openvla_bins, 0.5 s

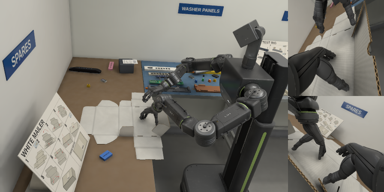R 48 39 1578, -34 93 15, -83 -22 -51, 81, tips 15 -6 103, 18 89 104, 4 89 105, -11 90 102, -24 88 86. L 37 142 1513, -4 88 46, 70 36 -62, 81, tips 13 10 103, 18 -89 104, 4 -89 105, -11 -90 102, -23 -87 86. Base. Camera 1709, 8 -86 -51

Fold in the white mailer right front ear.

106 114 149 141 126 108 209 125 133 130 128 118 129 128 118 128 128 118 128 128 121 131 128 128 128 128 128 128 255 128 128 128 128 128 128 127 127 129 128 128 128 128 128 128 128 128 128
